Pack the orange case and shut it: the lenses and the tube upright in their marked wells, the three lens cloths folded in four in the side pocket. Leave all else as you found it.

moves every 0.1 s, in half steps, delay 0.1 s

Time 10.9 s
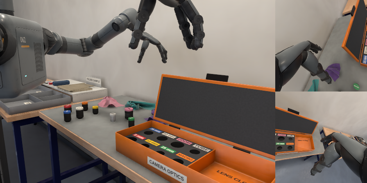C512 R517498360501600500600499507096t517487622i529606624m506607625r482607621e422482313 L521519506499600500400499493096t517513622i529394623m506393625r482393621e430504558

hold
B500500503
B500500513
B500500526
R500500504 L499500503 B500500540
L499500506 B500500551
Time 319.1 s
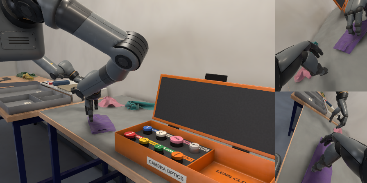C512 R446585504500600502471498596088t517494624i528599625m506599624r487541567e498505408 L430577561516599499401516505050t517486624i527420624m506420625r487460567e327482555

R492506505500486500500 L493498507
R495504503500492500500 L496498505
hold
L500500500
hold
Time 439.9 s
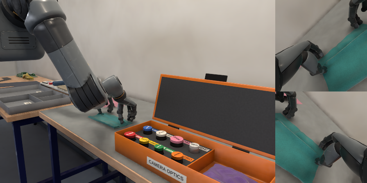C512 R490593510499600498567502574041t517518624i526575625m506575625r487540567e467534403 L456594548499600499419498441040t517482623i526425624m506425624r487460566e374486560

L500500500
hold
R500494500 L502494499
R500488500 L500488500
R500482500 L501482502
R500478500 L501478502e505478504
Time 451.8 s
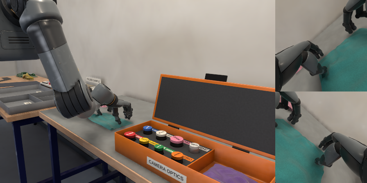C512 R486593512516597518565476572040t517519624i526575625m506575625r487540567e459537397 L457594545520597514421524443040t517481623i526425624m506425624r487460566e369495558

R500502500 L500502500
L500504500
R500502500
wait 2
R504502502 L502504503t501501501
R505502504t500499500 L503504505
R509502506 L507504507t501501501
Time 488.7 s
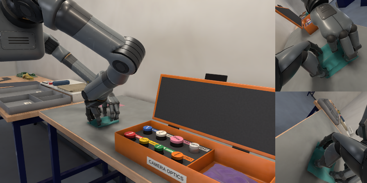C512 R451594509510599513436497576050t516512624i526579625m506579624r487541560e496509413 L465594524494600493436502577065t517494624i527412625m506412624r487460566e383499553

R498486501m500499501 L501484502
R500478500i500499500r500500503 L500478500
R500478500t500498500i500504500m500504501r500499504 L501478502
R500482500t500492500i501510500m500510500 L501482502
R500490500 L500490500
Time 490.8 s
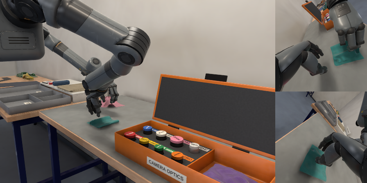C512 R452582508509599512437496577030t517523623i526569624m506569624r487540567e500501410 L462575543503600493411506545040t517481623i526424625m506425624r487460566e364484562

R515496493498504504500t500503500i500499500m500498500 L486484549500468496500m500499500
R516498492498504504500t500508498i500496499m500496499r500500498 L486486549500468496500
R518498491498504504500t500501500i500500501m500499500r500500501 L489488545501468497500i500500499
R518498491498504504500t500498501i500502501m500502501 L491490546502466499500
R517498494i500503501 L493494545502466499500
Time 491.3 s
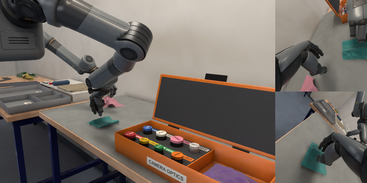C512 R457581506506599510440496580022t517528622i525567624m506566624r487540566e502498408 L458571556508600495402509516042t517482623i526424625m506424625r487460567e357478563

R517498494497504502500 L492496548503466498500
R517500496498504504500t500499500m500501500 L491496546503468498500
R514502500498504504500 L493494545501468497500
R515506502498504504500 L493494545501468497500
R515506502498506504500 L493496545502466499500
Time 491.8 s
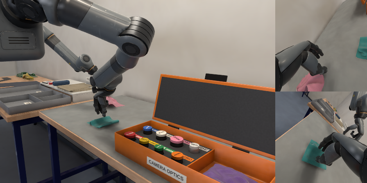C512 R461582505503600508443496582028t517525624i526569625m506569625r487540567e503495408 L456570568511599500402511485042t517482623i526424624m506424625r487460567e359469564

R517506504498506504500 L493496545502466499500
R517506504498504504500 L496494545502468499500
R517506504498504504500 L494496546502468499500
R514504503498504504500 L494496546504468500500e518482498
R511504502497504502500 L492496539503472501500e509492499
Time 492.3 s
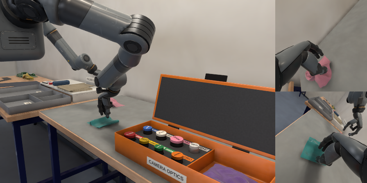C512 R465583506500600505447495584028t517525624i526569625m506569625r487540567e503493410 L455568581512599505411513455042t517482623i526424624m506424625r487460567e365461564

R511504502497504502500 L492496531502476499500e504498500
R508504502 L496496524502482499500e504500500
R506502501 L498498515502486499500e500502500
L498500508
hold
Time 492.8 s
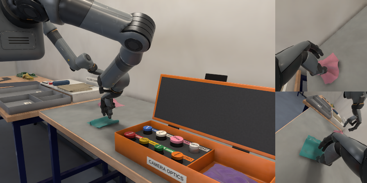C512 R467584506498600504448496586028t517525624i526569625m506569625r487540567e504492411 L454568588511599508420514441042t517482623i526424624m506424625r487460567e365461564

R500500500
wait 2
R500502500
R500506500
R500512500501500502500
R497514499
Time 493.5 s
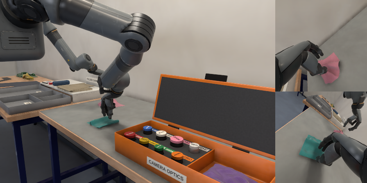C512 R467585506498600504448496586028t517525624i526569625m506569625r487540567e503493412 L453568588511599508421514440042t517482623i526424624m506424625r487460567e365461564

R497518499
R500522500
R500524500
R500522500e497508509
R500518500e497506507
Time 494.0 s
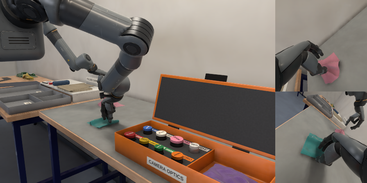C512 R467591506497600504448495586028t517525624i526569625m506569625r487540567e502496413 L453568588511599508421514440042t517482623i526424624m506424625r487460567e365461564

R500514500e496508505
R500512500e497506502
R500508500e498504504
R500504500
hold
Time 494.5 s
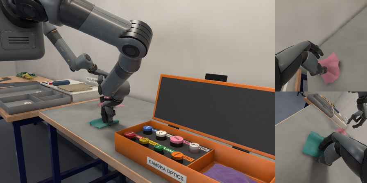C512 R467594506497600504448495586028t517525624i526569625m506569625r487540567e502497414 L453568588511599508421514440042t517482623i526424624m506424625r487460567e365461564

hold
hold
R500502500
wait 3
R498502501t500505500i499494500m500495500
R498502504
R496502505t500506500i499494500m500494500
R495502508t500506500i499493500m500494500 L501500502
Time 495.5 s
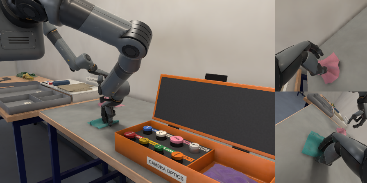C512 R467594507498600504448495586022t517526624i525564625m506565625r487540567e501497415 L453568588511599508421514441042t517482623i526424624m506424625r487460567e365461564

R495502508t500506500i499494500m500494500 L501500502
R497502507t500507499i499493499m500494499
R496504505t500508499i499493499m500494499
R495504508t500508499i499494500m500495500
R495502508t500508499i500495500m500496500
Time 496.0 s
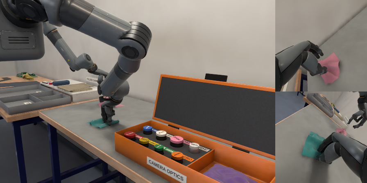C512 R466594508498600504449496586009t516530624i524555625m506556624r487540567e501498416 L453568588511599508421514441042t517482623i526424624m506424625r487460567e365461564

R495502508t501508499i499494499m500495500
R496502505m500495500
Rt501503499m500495500
Rt501506499i500499500m500499500
Rt501510497i500498499m500499498r500500499
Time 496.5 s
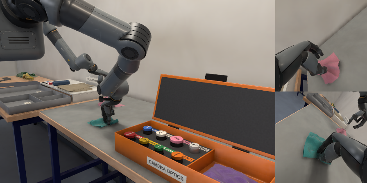C512 R466594509498600504449496586000t516532624i524549624m506549625r487540567e501498416 L453568588511599508421514441042t517482623i526424624m506424625r487460567e365461564

Rt502515496i500496498m500498498r500500497
Rt503519494i499493497m500495497
Rt503521493i499491497m500493497r500500497
Rr500500497
Rr500500497
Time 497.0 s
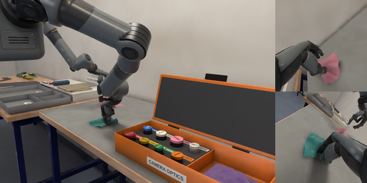C512 R466594509498600504448495586000t516534624i524550625m506549624r487540564e501499416 L453568588511599508421514440042t517482623i526424624m506424625r487460567e365461564

R498500501t503521493i499490496r500500497
Rr500500497
Rm500493496
Rr500501497
hold
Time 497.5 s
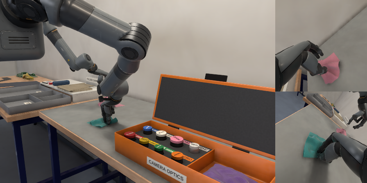C512 R465594509498600504448495586000t516534624i524549625m506549624r487541559e501499416 L453568588511599508421514440042t517482623i526424624m506424625r487460567e365461564

R500500500
R500496500r500501499
R498488501
R498482501r500501499
R498478501
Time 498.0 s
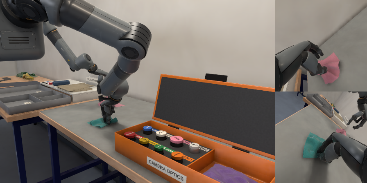C512 R465593509497600504448495586000t516534624i524549625m506549624r487542557e501498416 L453568589511599508421514440042t517482623i526424624m506424625r487460567e365461564

R498472501
R499472503
R499474503
R498480501
R498486501
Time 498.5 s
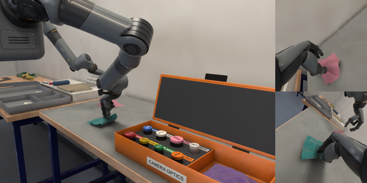C512 R465586510498600504448495586000t516534624i524549625m506549624r486543556e503494414 L453568588511599508421514440042t517482623i526424624m506424625r487460567e365461564

R498492501
hold
hold
hold
R500492500
R498480501500502500500
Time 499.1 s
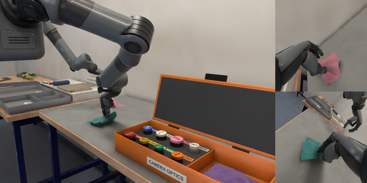C512 R465584510498600504448495586000t516534624i524549625m506549624r486543556e503494414 L453568588511599508421514440042t517482623i526424624m506424625r487460567e365461564

R496468505
R494460506500502500500
R495456508
R496456505500502500500
R496456505
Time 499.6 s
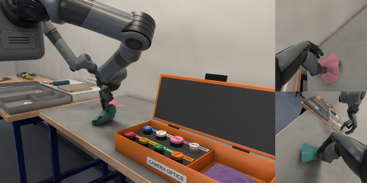C512 R464575511498600504450495586000t516534624i524549625m506549624r486543556e504490413 L453568588511599508421514440042t517482623i526424624m506424625r487460567e365461564

R496458505500502500500
R496466505
R495474503500502500500
R499486503
hold
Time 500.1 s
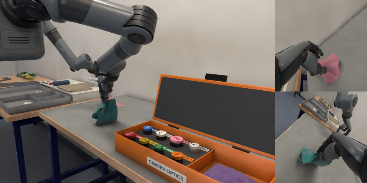C512 R463566513498600505451495587000t516534624i524549625m506549624r486543556e505486412 L453568588511599508421514440042t517482623i526424624m506424625r487460567e365461564

R500500500
hold
hold
hold
R502490496501502502500
R505478492501504502500
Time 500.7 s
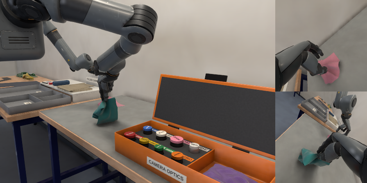C512 R463565513498600505452495587000t516534624i524549625m506549624r486543556e505486411 L453568589511599508421514440042t517482623i526424624m506424625r487460567e365461564

R507466486500508500500
R509454480500510500500
R515444471501512502500
R521440465503516501500e502460444
R526444455503520501500
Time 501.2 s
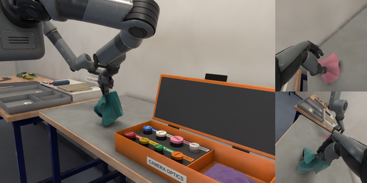C512 R466554507497600506460493591000t516535624i524549625m506549624r486543556e506479401 L453568589511599508421514440042t517482623i526424624m506424625r487460567e365461564

R532454446504522502500
R537466439504524502500t503521493
R539476435506524501500
R541482434506524501500
R540486436506522501500e463454431
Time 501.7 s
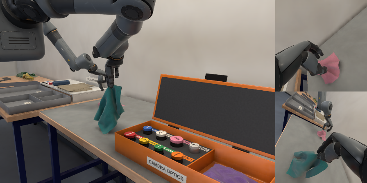C512 R475543492498599511480489597000t516535624i524549625m506549624r486543556e500470378 L453568588511599508421514441042t517482623i526424624m506424625r487460567e365461564

R535490447503518501500e473434453
R528492458503514501500e479432478
R527494464503512501500e478448481
R530496457503514501500e470466467
R538498447503516501500e461472458
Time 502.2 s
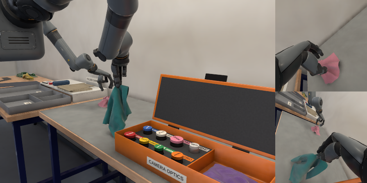C512 R484541479500599515495485599000t516535624i524549625m506549624r486543556e493455368 L453568589511599508421514440042t517482623i526424624m506424625r487460567e365461564

R536498448503516501500
R525498465503510501500
R514502481502506499500
R510502489
R508500490500504500500
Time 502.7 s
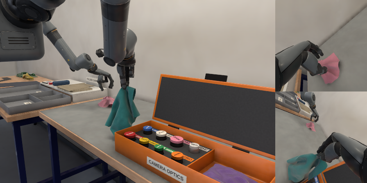C512 R491540470502598517505482598000t516535624i524549625m506549624r486543556e486451362 L453568588511599508421514441042t517482623i526424624m506424625r487460567e365461564

R510500489
R510502486500504500500
R512500485
R513498487502504499500
R510500486
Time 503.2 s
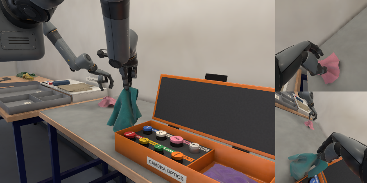C512 R493540467503598517508482598000t516535624i524549625m506549624r486543556e484450361 L453568588511599508421514440042t517482623i526424624m506424625r487460567e365461564

R510502482500504500500
R514502477503506501500e485496488
R517502475504508500500e474512474
R518502472504508500500
R517504468506510501500
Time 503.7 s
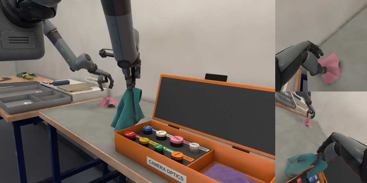C512 R498540462505598518513482598000t516535624i524549625m506549624r486543556e480449357 L453568589511599508421514440042t517482623i526424624m506424625r487460567e365461564

R525502458506512501500
R536502448504514500500
R547502439504518500500
R548502438504518500500
R550502437506518498500
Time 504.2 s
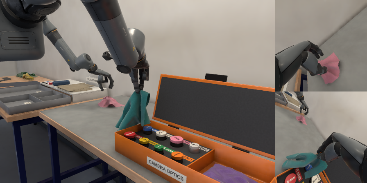C512 R507540449507597522526477594000t516535624i524549625m506549624r486543556e466454347 L453568588511599508421514440042t517482623i526424624m506424625r487460567e365461564

R548500438506518498500
R548500438503520498500
R548502438503520498500
R548502438505518497500
R549500440505518497500
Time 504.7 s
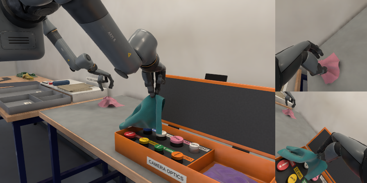C512 R520541432512596525541472587000t516535624i524549624m506549624r486543556e455456343 L453568588511599508421514440042t517482623i526424624m506424625r487460567e365461564

R552502440504518500500
R553502442504516500500
R554504444505514497500
R555504446504514495500
R556506447504514495500
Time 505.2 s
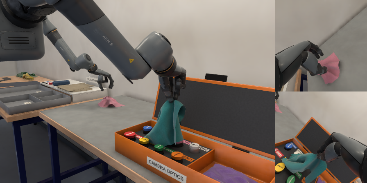C512 R535541417518595527552467579000t516535624i524549624m506549624r486543556e454457342 L453568588511599508421514440042t517482623i526424624m506424625r487460567e365461564

R560506449504514495500
R560508449504512495500
R561508451502512496500
R561508451502512496500
R561506451504512495500
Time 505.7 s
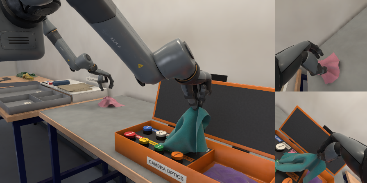C512 R551543403524593528560463571000t516535624i524549624m506549624r486543556e463454346 L453568588511599508421514440042t517482623i526424624m506424625r487460567e365461564

R562506448504512495500
R560508449504512495500
R555506455504512495500
R547506463503510498500
R535504470502508499500
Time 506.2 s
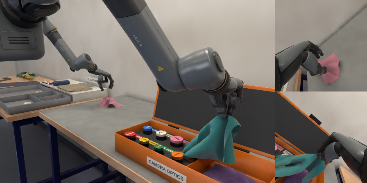C512 R567545390531590529565457563000t516535624i524549624m506549624r486543556e476450354 L453568588511599508421514440042t517482623i526424624m506424625r487460567e365461564

R526502478501506497500
R515500486
R504500495
R500500500
hold
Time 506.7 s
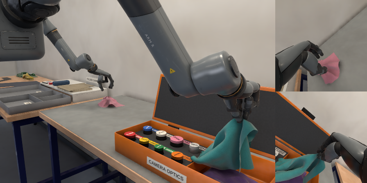C512 R572545386533590529567456560000t516535624i524549624m506549624r486543556e480450357 L453568588511599508421514440042t517482623i526424624m506424625r487460567e365461564

hold
R500500500
hold
hold
hold
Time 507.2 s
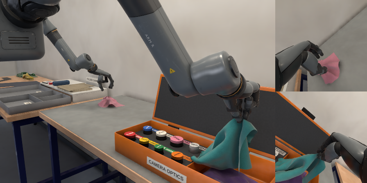C512 R572546386533590529567456560000t516535624i524549624m506549624r486543556e480450357 L453568588511599508421514440042t517482623i526424624m506424625r487460567e365461564

hold
R497492502
R494484502
R491472504e475492483
R486464504501500502500e469486482
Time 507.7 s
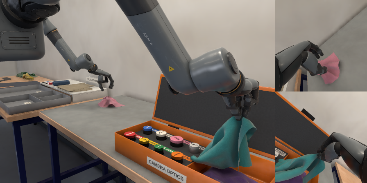C512 R571542387533590529567456560000t516535624i524549624m506549624r486543556e477450355 L453568588511599508421514440042t517482623i526424624m506424625r487460567e365461564

R483456504e461482480
R483448506498500501500e459478481
R481444507
R481442507499500503500
R481444507
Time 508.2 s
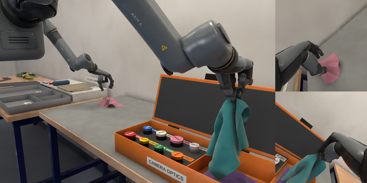C512 R567530388532591528567458561000t516535624i524549624m506549624r486543556e468445350 L453568588511599508421514440042t517482623i526424624m506424625r487460567e365461564

R483446506
R485452507
R487460506499500503500
R489472505
R492480503
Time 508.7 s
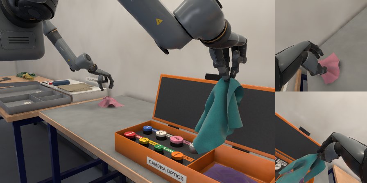C512 R562517390530591527568460561000t516535624i524549624m506549624r486543556e458439348 L453568588511599508421514440042t517482623i526424624m506424625r487460567e365461564

hold
hold
R500500500
hold
hold
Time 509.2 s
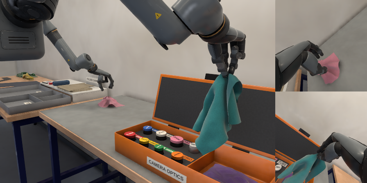C512 R562516390530591527568459561000t516535624i524549624m506549624r486543556e457438348 L453568588511599508421514440042t517482623i526424624m506424625r487460567e365461564

hold
hold
hold
hold
hold
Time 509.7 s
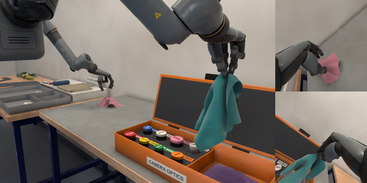C512 R562516390530591527568459561000t516535624i524549624m506549624r486543556e457438348 L453568588511599508421514440042t517482623i526424624m506424625r487460567e365461564

hold
hold
hold
hold
hold
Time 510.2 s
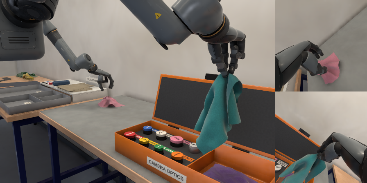C512 R562516390530591527568459561000t516535624i524549624m506549624r486543556e457438348 L453568588511599508421514440042t517482623i526424624m506424625r487460567e365461564

hold
hold
hold
hold
hold
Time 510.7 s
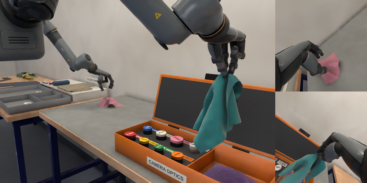C512 R562516390530591527568459561000t516535624i524549624m506549624r486543556e457438348 L453568588511599508421514440042t517482623i526424624m506424625r487460567e365461564

hold
hold
hold
hold
hold
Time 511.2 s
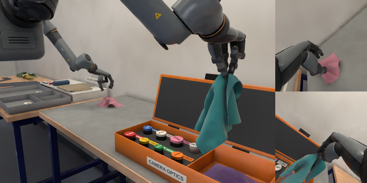C512 R562516390530591527568459561000t516535624i524549624m506549624r486543556e457438348 L453568588511599508421514440042t517482623i526424624m506424625r487460567e365461564

hold
hold
hold
hold
hold
